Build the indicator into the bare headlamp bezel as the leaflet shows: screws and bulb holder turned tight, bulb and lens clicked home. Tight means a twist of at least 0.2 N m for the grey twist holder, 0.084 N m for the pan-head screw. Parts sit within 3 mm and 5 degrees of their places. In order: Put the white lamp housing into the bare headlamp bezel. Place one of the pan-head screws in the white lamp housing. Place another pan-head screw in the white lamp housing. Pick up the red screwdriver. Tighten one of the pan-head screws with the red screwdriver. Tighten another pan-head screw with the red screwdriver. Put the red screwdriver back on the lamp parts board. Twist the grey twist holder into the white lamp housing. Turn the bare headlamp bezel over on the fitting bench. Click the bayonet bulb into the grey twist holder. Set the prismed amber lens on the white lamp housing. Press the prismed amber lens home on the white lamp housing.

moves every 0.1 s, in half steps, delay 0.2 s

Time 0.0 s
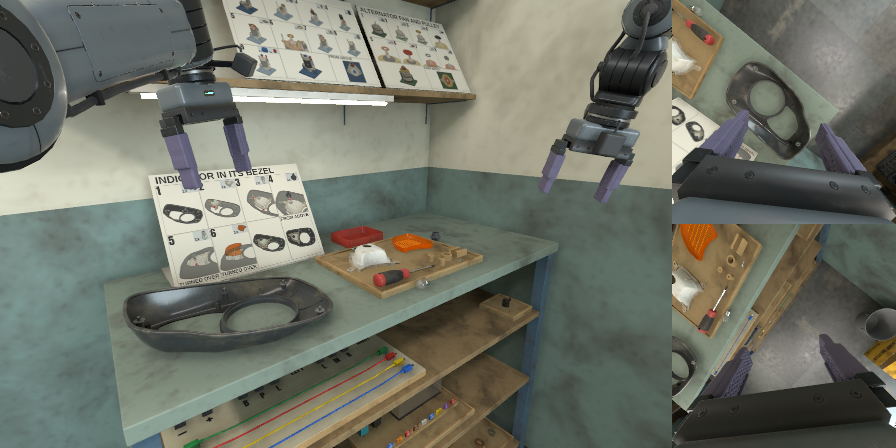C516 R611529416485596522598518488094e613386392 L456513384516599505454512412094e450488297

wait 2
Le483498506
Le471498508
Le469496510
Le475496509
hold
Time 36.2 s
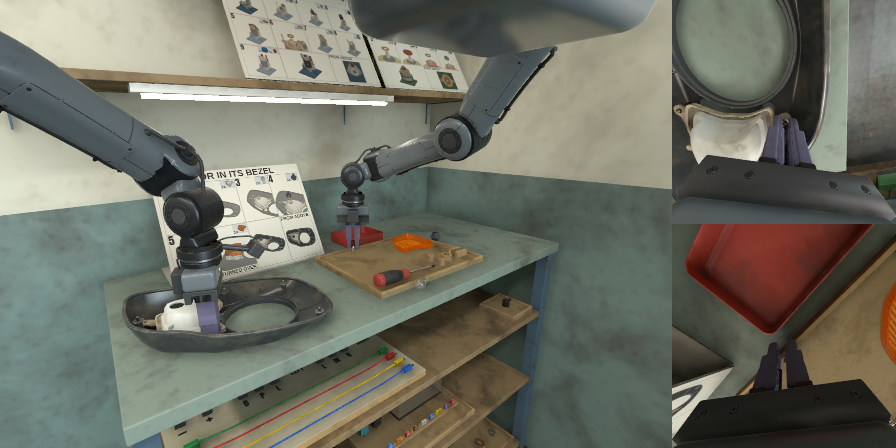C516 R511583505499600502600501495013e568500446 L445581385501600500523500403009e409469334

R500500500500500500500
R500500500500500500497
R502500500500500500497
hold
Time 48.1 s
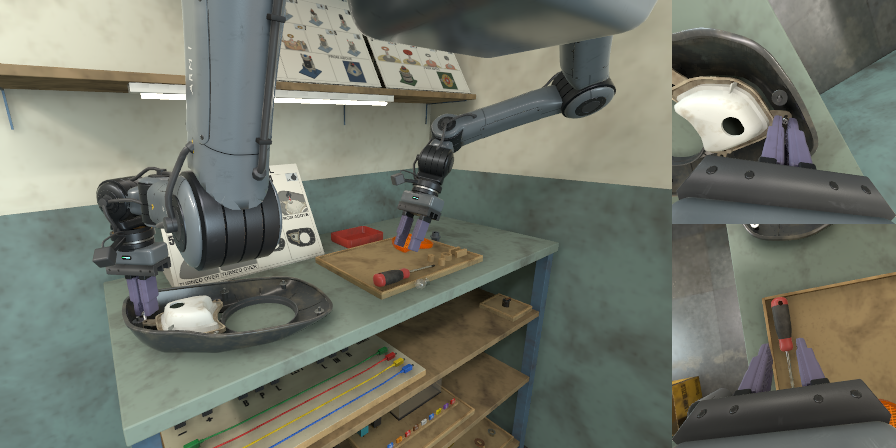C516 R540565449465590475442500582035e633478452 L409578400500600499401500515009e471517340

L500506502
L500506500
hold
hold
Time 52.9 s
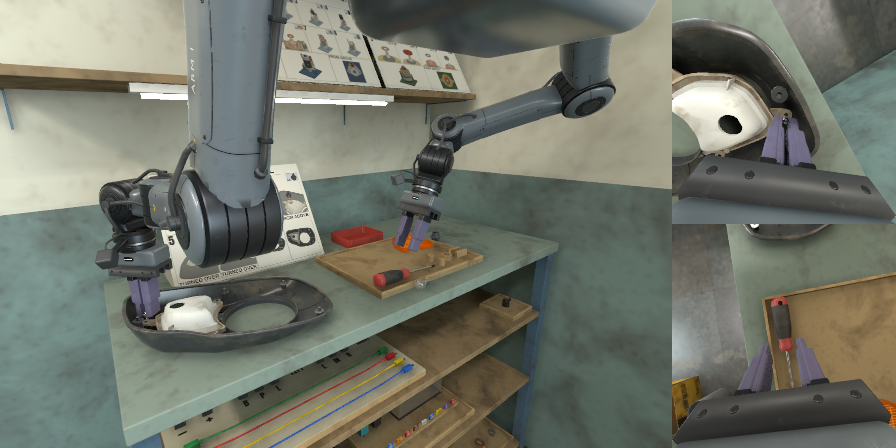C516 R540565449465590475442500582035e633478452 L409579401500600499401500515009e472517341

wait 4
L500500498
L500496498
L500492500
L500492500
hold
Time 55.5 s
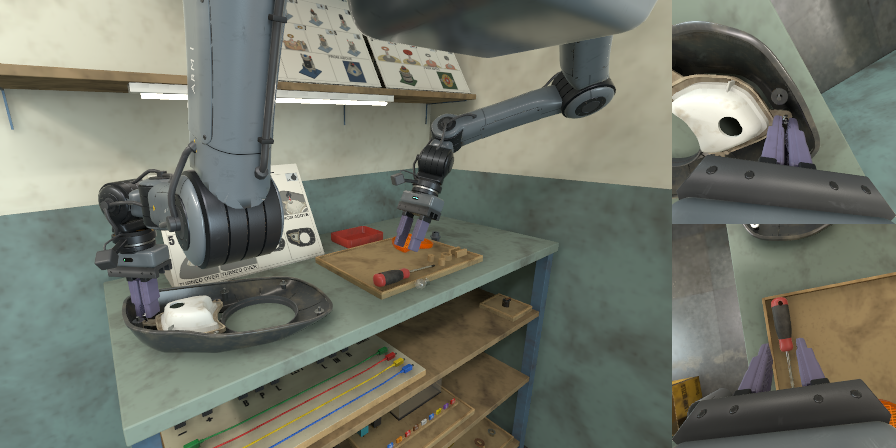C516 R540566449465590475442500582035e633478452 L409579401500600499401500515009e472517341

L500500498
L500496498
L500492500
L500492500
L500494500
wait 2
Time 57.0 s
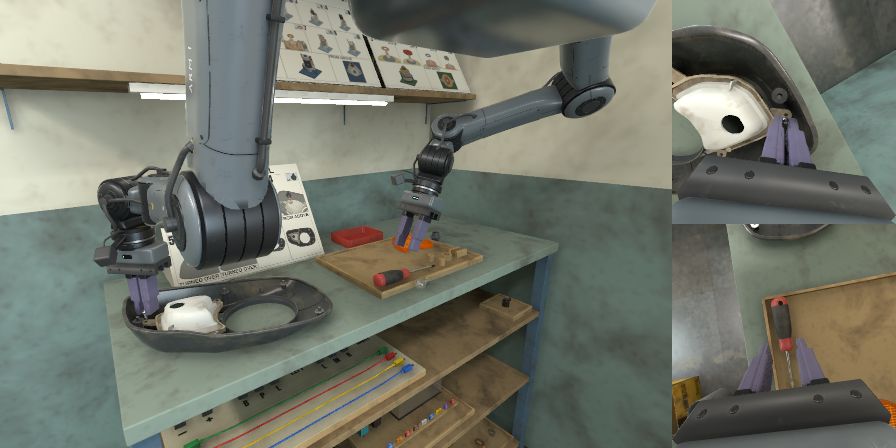C516 R540565449465590475442500582035e633478452 L409578401500600499401501515009e472517340

L500504498
L500504498
hold
hold
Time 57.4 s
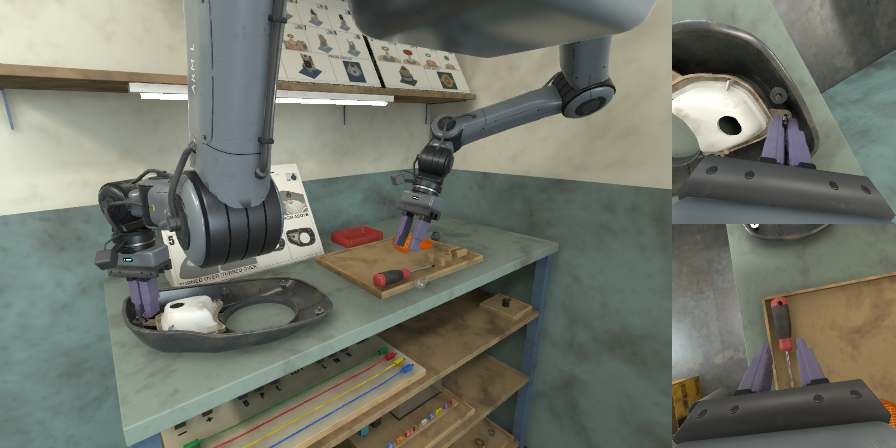C516 R540565449465590475442500582035e633478452 L409579401500600499401501515009e472517341

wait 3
L502500500
L502496500
L500492500
L498492498
hold
L500498500
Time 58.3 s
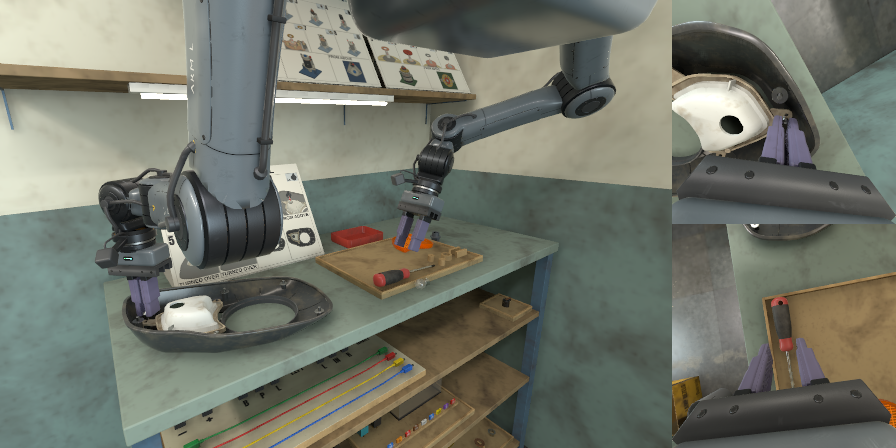C516 R540565449465590475442500582035e633478452 L409578401500600499401500515009e471517340

hold
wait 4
L502504500
L504508499
L502508498
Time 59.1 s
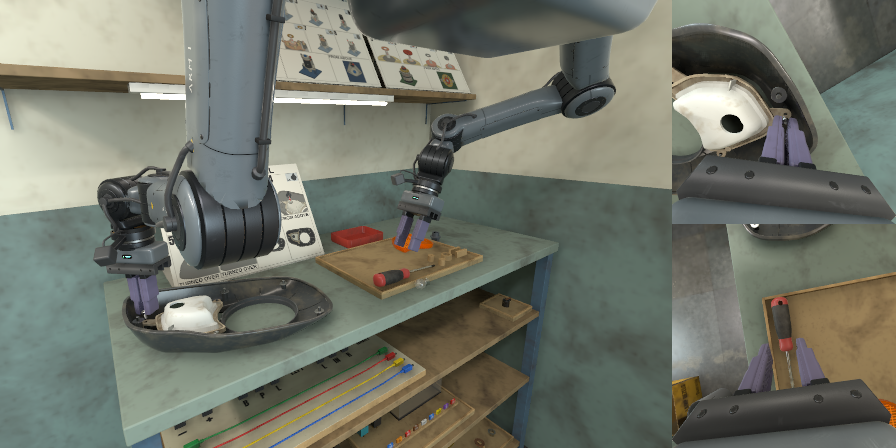C516 R540565449465590475442500582035e633478452 L409578401500600499401500515009e471517340

L500506498
L500506500
hold
hold
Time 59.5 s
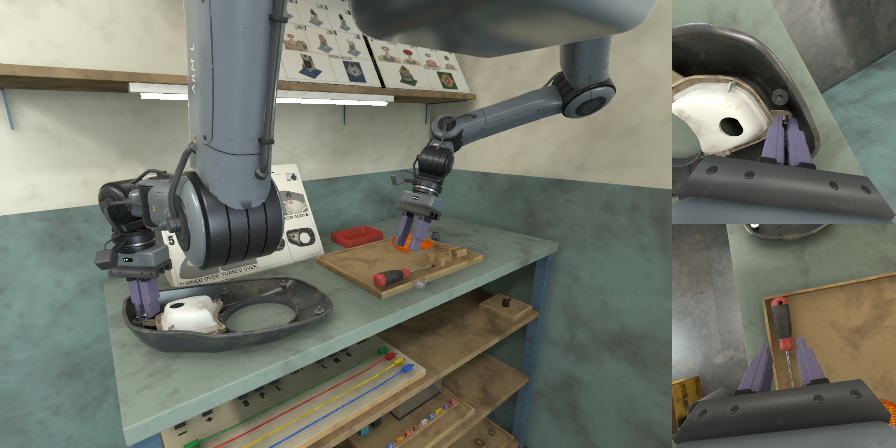C516 R540565449465590475442500582035e633478452 L409579401500600499401500515009e472517340

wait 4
L500502500
L502498500
L502494500
L500490500
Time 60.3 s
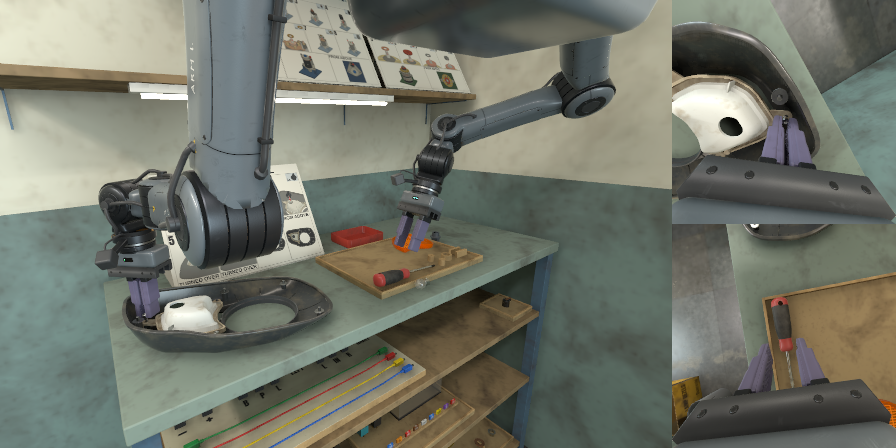C516 R540566449465590475442500582035e633478452 L410579401500600499401500515009e472517340

hold
hold
hold
hold
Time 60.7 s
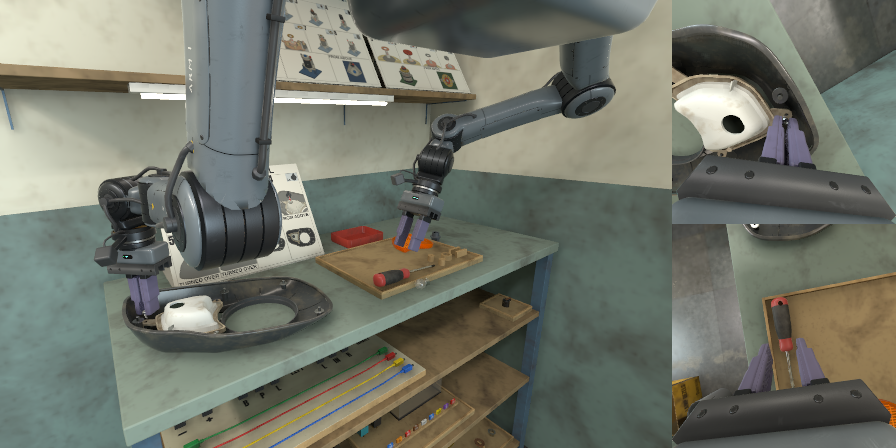C516 R540565449465590475442500582035e633478452 L410578401500600499401500515009e471517340

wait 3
L498504502
L499506504
L499506504
L498506500
L500506498
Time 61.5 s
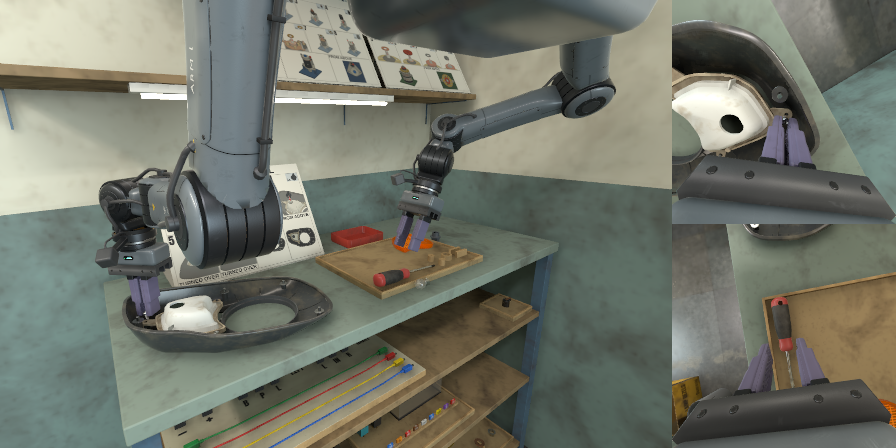C516 R540565449465590475442500582035e633478452 L409579402500600499401500515009e472517341

L500504500
hold
hold
hold
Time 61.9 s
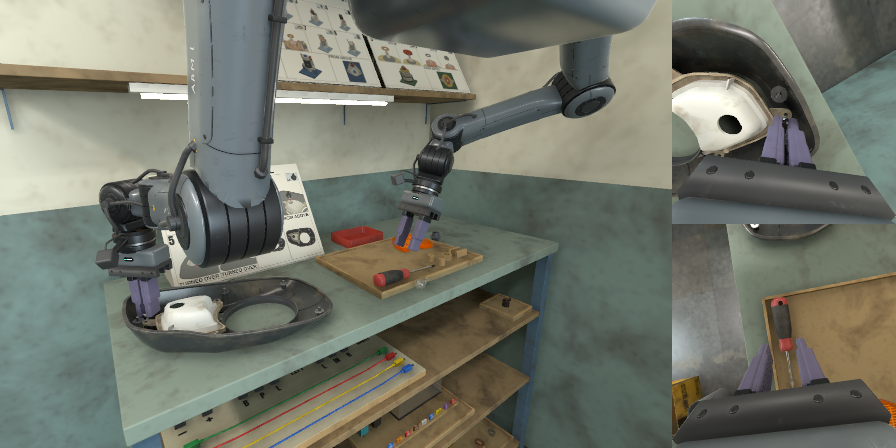C516 R540566449465590475442500582035e633478452 L409579402500600499401501515009e472517341

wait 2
L500500498
L500496500
L500494500
L500492500
hold
L500498500
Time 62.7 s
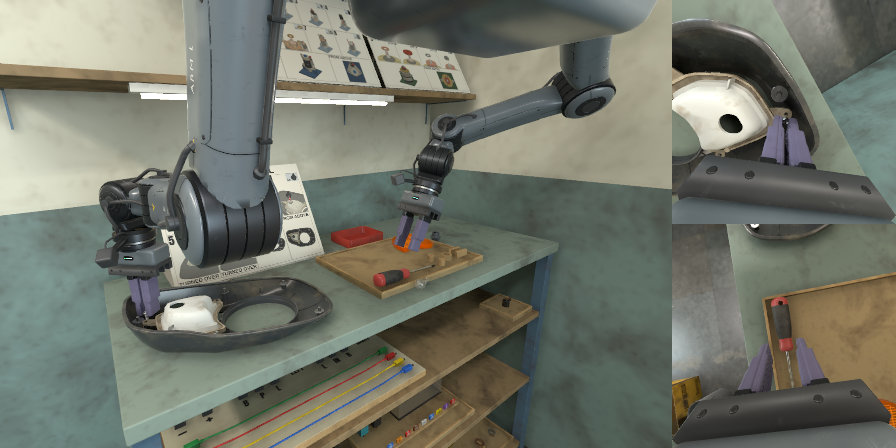C516 R540565449465590475442500582035e633478452 L409578401500600499401500515009e471517340

hold
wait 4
L499502496
L501506494
L501508494
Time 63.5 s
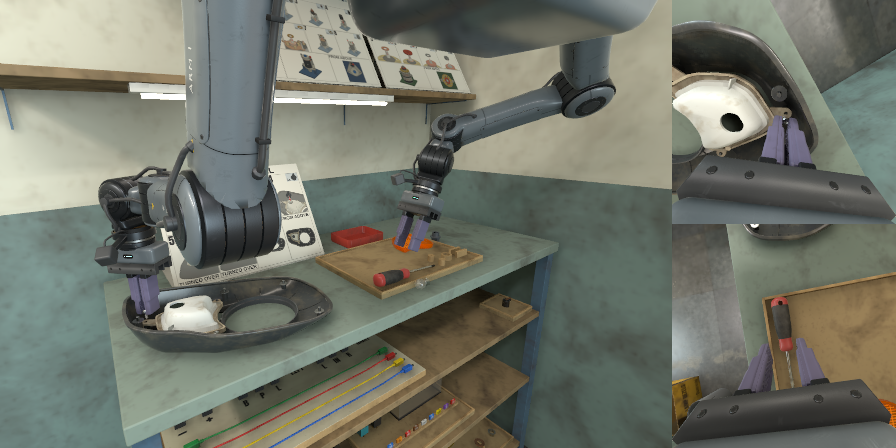C516 R540565449465590475442500582035e633478452 L409578401500600499401500515009e471517340

L500508498
L500506500
L500504500
hold
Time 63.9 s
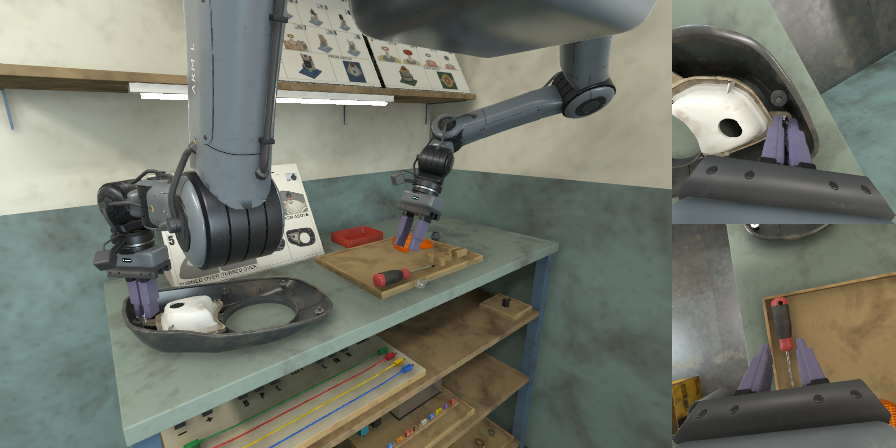C516 R540565449465590475442500582035e633478452 L409579401500600499401500515009e472517340

hold
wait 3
L500504500
L500506500
L500506500
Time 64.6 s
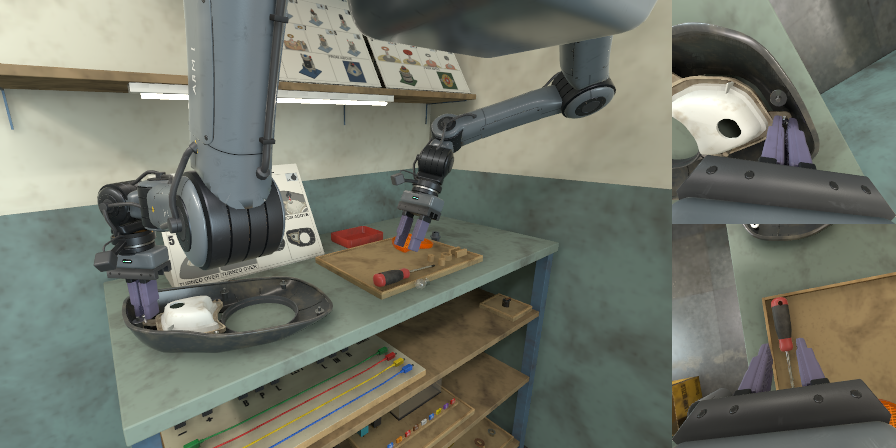C516 R540565449465590475442500582035e633478452 L409580400500600499401500515009e472517340

L500508500
hold
hold
hold
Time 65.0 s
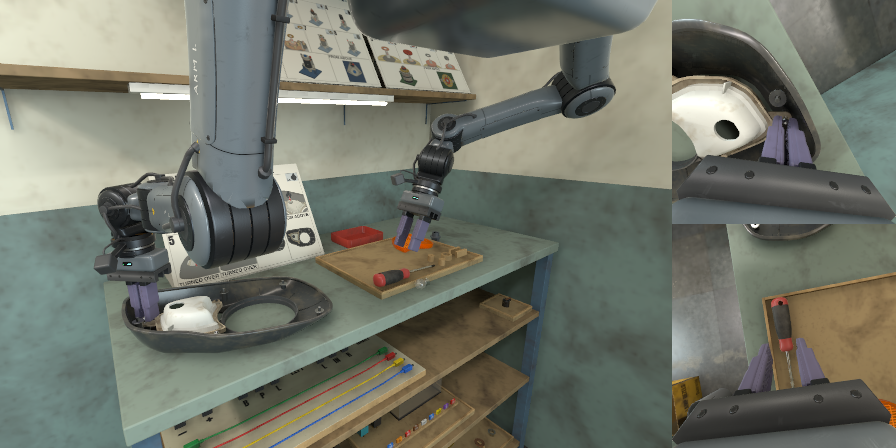C516 R540565449465590475442500582035e633478452 L409581400501600499401501515009e472517341

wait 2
R498512498
R493528495
R490540492
R490544490
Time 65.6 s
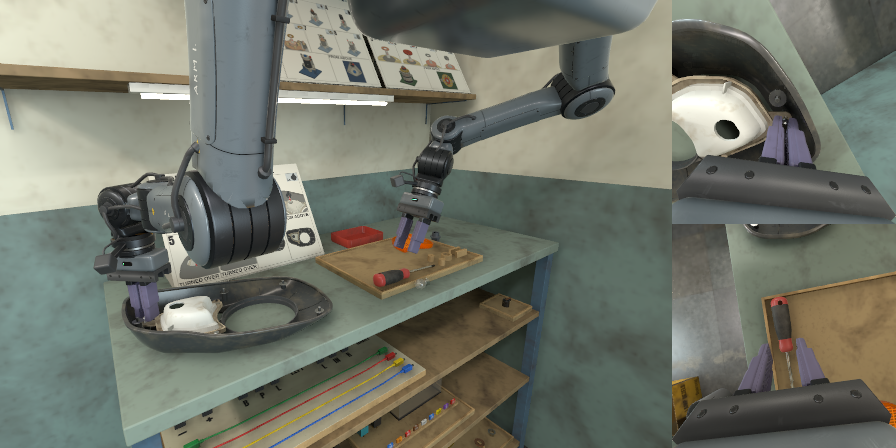C516 R540569449465590475442500582035e632480451 L409581400501600499401501515009e472517341

R492540491
R493532495502502500500
R493526497
R495524495
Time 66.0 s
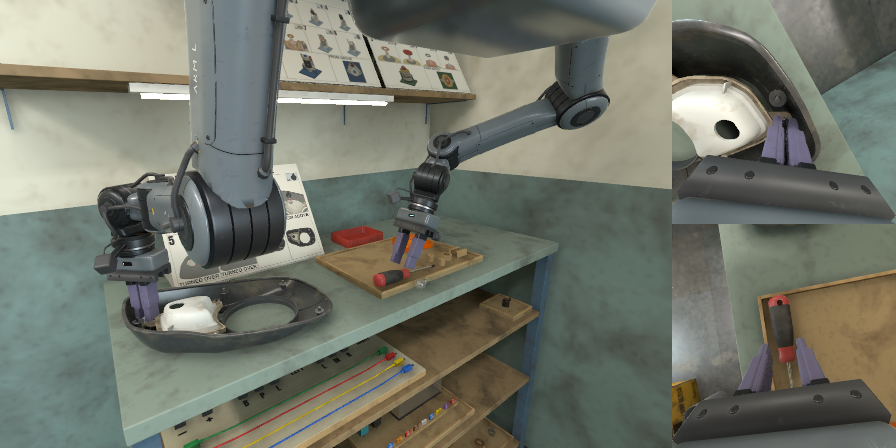C516 R537577447465591476443500582035e629485450 L409581400501600499401501515009e472517341

R495520497
R495516497
hold
R500502500
